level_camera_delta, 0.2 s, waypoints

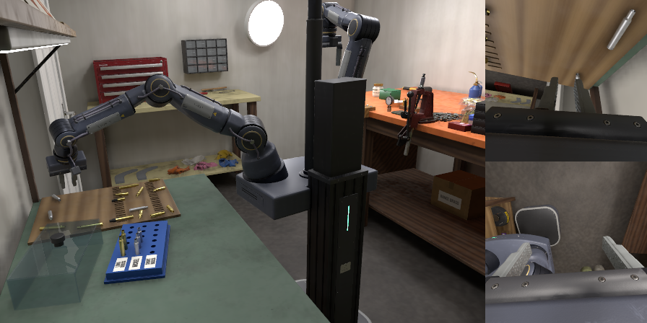R 377 139 1770, 0 100 0, 88 0 48, 110. L -602 452 1200, -28 87 41, -83 0 -55, 24. Base. Camera 547, -1 31 95, 100 4 0

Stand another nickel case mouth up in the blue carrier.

R501500499 L455526531516484513500 B500500500
